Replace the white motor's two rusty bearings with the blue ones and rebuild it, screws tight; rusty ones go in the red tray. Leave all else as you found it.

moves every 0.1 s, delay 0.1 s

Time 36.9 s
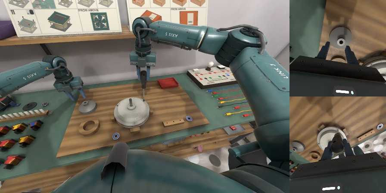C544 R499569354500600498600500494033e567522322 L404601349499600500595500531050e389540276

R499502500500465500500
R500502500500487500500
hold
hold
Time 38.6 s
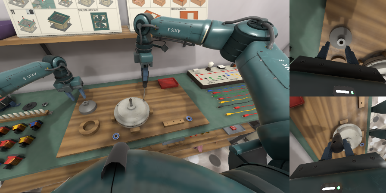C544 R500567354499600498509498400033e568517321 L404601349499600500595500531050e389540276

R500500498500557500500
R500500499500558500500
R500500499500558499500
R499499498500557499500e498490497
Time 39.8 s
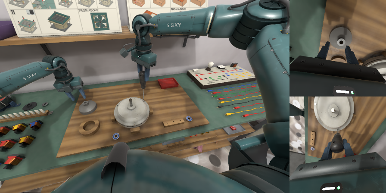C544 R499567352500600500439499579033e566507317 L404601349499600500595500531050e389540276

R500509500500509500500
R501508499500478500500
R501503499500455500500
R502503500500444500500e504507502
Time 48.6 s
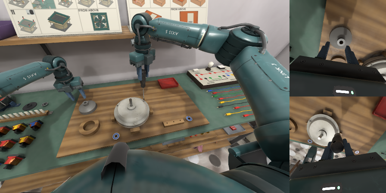C544 R499566353500600500577500564033e567521322 L404601349499600500595500531050e389540276

R496486499500551500500
R491491498501553500500
R486497497501553500500e489490498
R484499497500554500500
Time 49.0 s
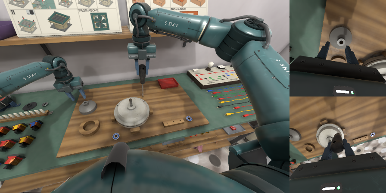C544 R497561353500600499600500498033e565517321 L404601349499600500595500531050e389540276

R483499497500554500500
R483500496501555500500
R484500495501554500500
R483500495500554501500
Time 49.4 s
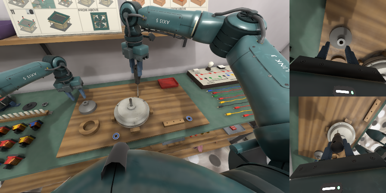C544 R490560351500600500568499426033e558514321 L404601349499600500595500531050e389540276

R483500496500554501500
R483500496500554500500e484491496
R482499495500554500500
R482499495501554500500
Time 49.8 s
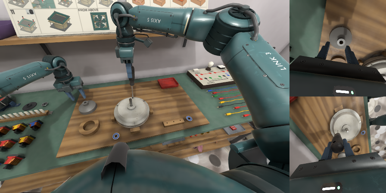C544 R483560349500600499494499400033e552511320 L404601349499600500595500531050e389540276

R483500495501554500500
R483500495500554500500
R482500496500554500500
R481500496500554500500
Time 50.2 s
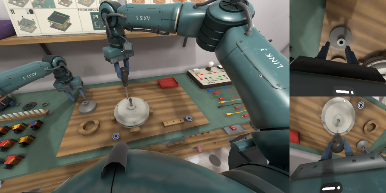C544 R475560347500600499423499436033e545508318 L404601349499600500595500531050e389540276

R481500496500554500500
R481499496500554500500e480493492
R482500496500554500500e479492491
R482500496500554500500e480495491
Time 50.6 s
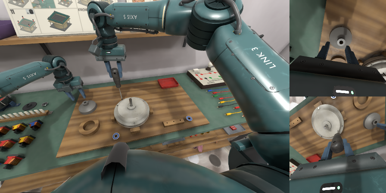C544 R467560345500600499401500510033e536506315 L404601349499600500595500531050e389540276

R482500497500554500500
R487504498500548500500
R493508499500539500500
R498507500500522500500
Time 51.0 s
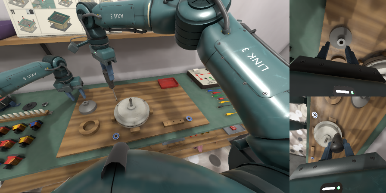C544 R460561344499600499436500577033e528505312 L404601349500600500595500531050e389540276

R500502500500508500500
hold
hold
R500500500
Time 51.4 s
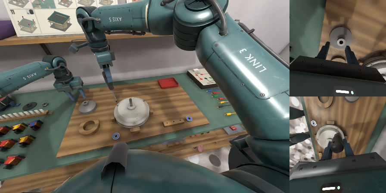C544 R459563344499600499452500588033e527505311 L404601349500600500595500531050e389540276

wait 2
R500506499
R500512499
R500514499
R500513499
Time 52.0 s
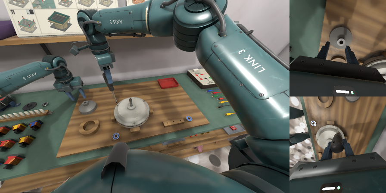C544 R459565344499600499452500588033e528506312 L404601349500600500595500531050e389540276

R500511500
R500509500
hold
hold
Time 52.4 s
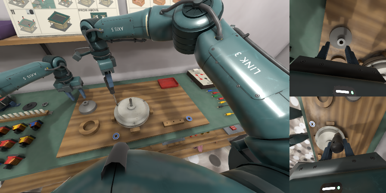C544 R459570344499600499452500588033e528508313 L404601349499600500595500531050e389540276

hold
hold
R500504500500476500500
R500504500500452500500
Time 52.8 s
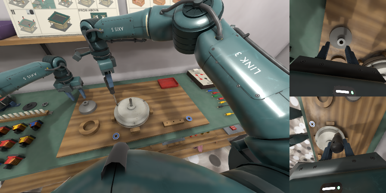C544 R459570344499600500449500586033e528508313 L404601349499600500595500531050e389540276

R500504500500443500500
R501504500500443500500
R501504500500442500500
R501504500500442500500
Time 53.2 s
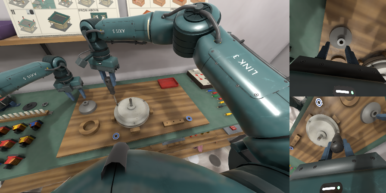C544 R459570343500600499402500520033e529510315 L404601349499600500595500531050e389540276

R501504500500442500500
R501502500500442500500
R501502501500442500500
R501502501499442500500
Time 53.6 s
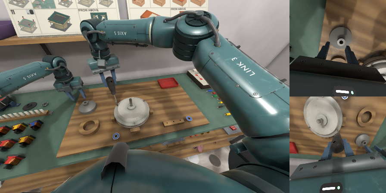C544 R460570343500600500420500439033e530513316 L404601349499600500595500531050e389540276

R501502501499442500500
R501502501500441500500
R501502501500442500500
R501502501500442500500e501502501
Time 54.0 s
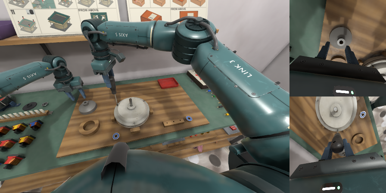C544 R460570344500600500494500400033e531516317 L404601349499600500595500531050e389540276

R500502501500441500500
R500502501500442500500
R499502501500443500500
R499502501500443500500
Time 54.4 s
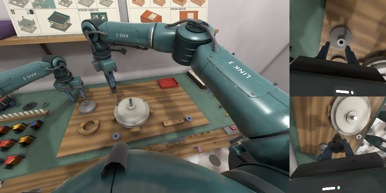C544 R460570344499600500572500430033e531518318 L404601349499600500595500531050e389540276

R499502501500442500500
R499502501500442500500
R499502500500442500500
R499502500500446500500
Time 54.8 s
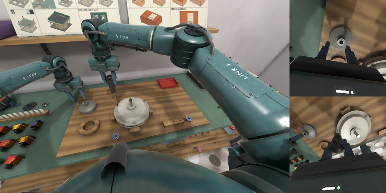C544 R460570344499600499600501508033e531520318 L404601349499600500595500531050e389540276

R499502500500465500500
hold
hold
hold
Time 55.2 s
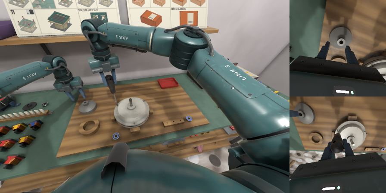C544 R459570344499600499588501547033e530521318 L404601349499600500595500531050e389540276

R500497500
R500492500500503500500
R500492500500523500500
R500496499500545500500
R501500500500556500500
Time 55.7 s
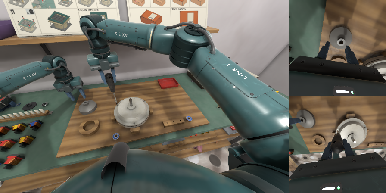C544 R459567344499600499597501526033e530520318 L404601349499600500595500531050e389540276

R501500500500557500500
R501500500500557500500e499493499
R501499499500557500500
R501499499500557500500
